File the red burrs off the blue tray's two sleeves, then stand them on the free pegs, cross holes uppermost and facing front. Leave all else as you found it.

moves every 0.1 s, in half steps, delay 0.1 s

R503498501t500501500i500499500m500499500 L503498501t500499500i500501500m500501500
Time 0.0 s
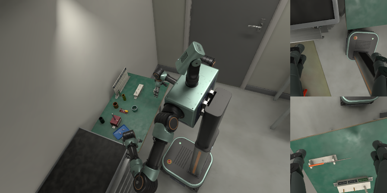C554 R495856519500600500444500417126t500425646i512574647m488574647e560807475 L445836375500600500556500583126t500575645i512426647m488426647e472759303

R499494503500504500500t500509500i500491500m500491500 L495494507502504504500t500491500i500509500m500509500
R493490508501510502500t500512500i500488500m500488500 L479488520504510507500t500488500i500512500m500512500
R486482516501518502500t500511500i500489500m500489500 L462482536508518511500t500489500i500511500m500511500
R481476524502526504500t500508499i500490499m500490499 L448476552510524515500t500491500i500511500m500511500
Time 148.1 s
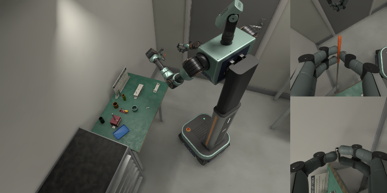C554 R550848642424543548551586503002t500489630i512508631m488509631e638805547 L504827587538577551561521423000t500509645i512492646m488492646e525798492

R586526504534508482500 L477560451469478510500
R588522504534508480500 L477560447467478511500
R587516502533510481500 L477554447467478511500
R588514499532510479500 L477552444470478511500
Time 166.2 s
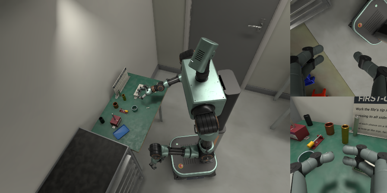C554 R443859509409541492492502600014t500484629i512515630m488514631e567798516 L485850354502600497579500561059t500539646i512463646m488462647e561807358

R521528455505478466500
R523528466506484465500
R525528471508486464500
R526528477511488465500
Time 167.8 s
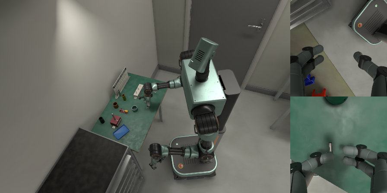C554 R463871493489599499471498596014t500484629i512515630m488514631e549806501 L485850354502600497579500561059t500539646i512463646m488462647e561807358

R508526480502498483500
R506538490500498491500
R504536495
R503520501500500500500
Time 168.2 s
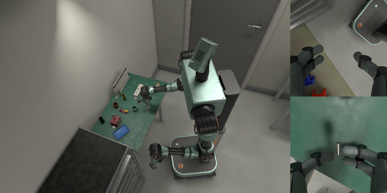C554 R464878489500600499469501595014t500484629i512515630m488514631e542807494 L485850354502600497579500561059t500539646i512463646m488462647e561807358

hold
R500500500
hold
hold
R503498501
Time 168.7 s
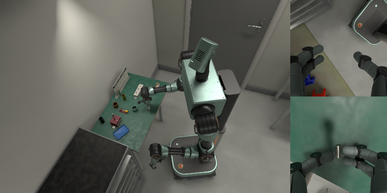C554 R464879490500600500470500595014t500484629i512515630m488514631e542807494 L485850354503600497579500561059t500539646i512463646m488462647e561807358

R504496498
R504492491500502500500
R507490483500506500500
R506494481500506500500
R506502486500504500500
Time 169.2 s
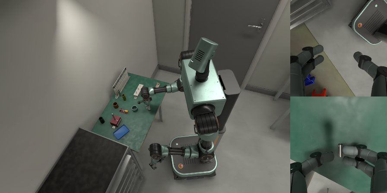C554 R465878487500600500472500596014t500484629i512515630m488514631e543808491 L485850354503600497579500561059t500539646i512463646m488462647e561807358

hold
hold
R502498499
hold
hold
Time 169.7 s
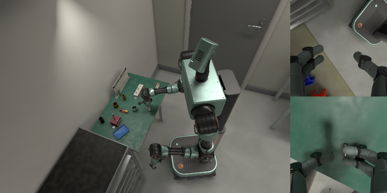C554 R465878486500600500473500596014t500484629i512515630m488514631e543808490 L485850354502600497579500561059t500539646i512463646m488462647e561807358

hold
R500504500
R499510498
R499510498
hold
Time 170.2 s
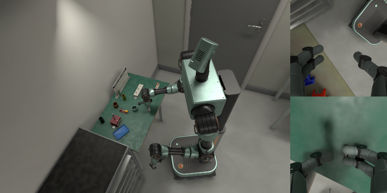C554 R465880486500600500473500596014t500484629i512515630m488514631e543808490 L485850354502600497579500561059t500539646i512463646m488462647e561807358

R503502501
Rm500501500
R502502504
R501502506m500502500
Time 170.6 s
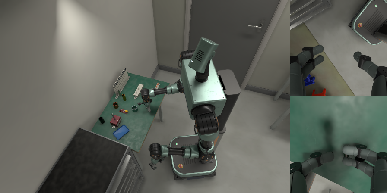C554 R465880486500600500473500596013t500484629i512515630m488514630e543808490 L485850354502600497579500561059t500539646i512463646m488462647e561807358

R499500507
R499500507i500501501
R500500509m500502501
hold
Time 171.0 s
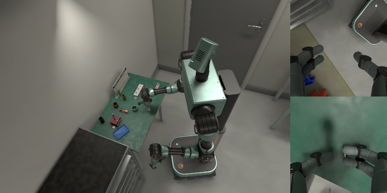C554 R464880487500600500473500596014t500484629i512515630m488515630e542808491 L485850354503600497579500561059t500539646i512463646m488462647e561807358

R501498506
R502496504i500501501m500501501
R503492501i500501501m500501501
R502490499m500500501
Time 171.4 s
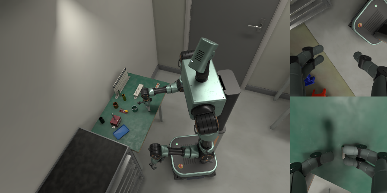C554 R464880488500600500473500596015t500484629i512515631m488516631e542808492 L485850354503600497579500561059t500539646i512463646m488462647e561807358

R498492505m500499500
R497494511i500499500
R496496514
R495496512
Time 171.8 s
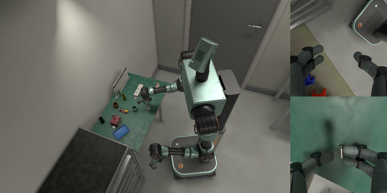C554 R463879490500600500473500596014t500484629i512515631m488515631e542807494 L485850354502600497579500561059t500539646i512463646m488462647e561807358

R497498508
hold
hold
hold
R502500499
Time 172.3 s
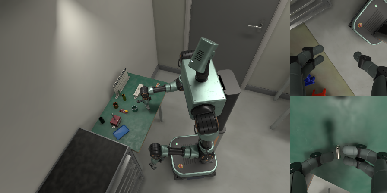C554 R463879491500600500473500596014t500484629i512515631m488515631e541807494 L485850354502600497579500561059t500539646i512463646m488462647e561807358

R503504501501500502500
R503508501
R503510501
R500510500
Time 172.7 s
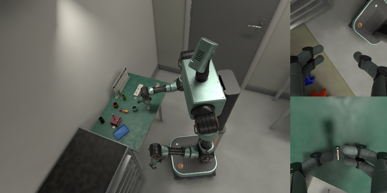C554 R463880491500600500473500596014t500484629i512515631m488515631e541807494 L485850354503600497579500561059t500539646i512463646m488462647e561807358

R500510500
R502508499
R503504501
hold
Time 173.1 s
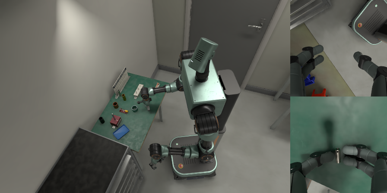C554 R463882491500600500473500596014t500484629i512514631m488515631e541807494 L485850354502600497579500561059t500539646i512463646m488462647e561807358

R503500501i500501500
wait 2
R502496499
R502494499t500504500i500496500m500496500
Rt500505500i500495500m500495500
Ri500495500m500495500
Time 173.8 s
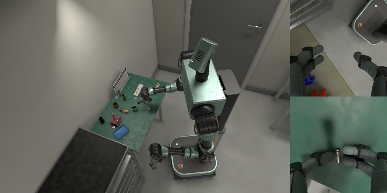C554 R463882491500600500473500596009t500486629i512513631m488512631e541807494 L485850354503600497579500561059t500539646i512463646m488462647e561807358

Rt500504500i500495500m500495500
Rt500503500i500495500m500495500
Rt500498500i500498500m500498500
Rt500501499i500499499m500499499
